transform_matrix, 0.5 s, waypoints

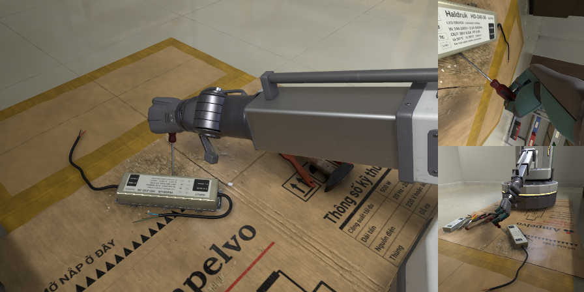R 847 49 140, 53 -62 -58, 71 70 -9, 17, tips 12 33 122, 18 65 123, 0 65 123, -8 28 64, -17 31 57. Camera 325 434 655, 51 -53 -68, -72 -69 0
matrix: -0.457 0.712 0.533 0.847 0.361 0.696 -0.621 0.049 -0.813 -0.091 -0.575 0.140; gripper: 0.017; thumb: 0.012 0.033 0.122; index: 0.018 0.065 0.123; middle: 0.000 0.065 0.123; ring: -0.008 0.028 0.064; little: -0.017 0.031 0.057

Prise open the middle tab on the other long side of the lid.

matrix: -0.478 0.688 0.546 0.849 0.364 0.721 -0.590 0.048 -0.800 -0.084 -0.595 0.136; gripper: 0.001; thumb: 0.017 0.059 0.110; index: 0.019 0.051 0.120; middle: 0.001 0.058 0.120; ring: -0.008 0.029 0.063; little: -0.016 0.031 0.058
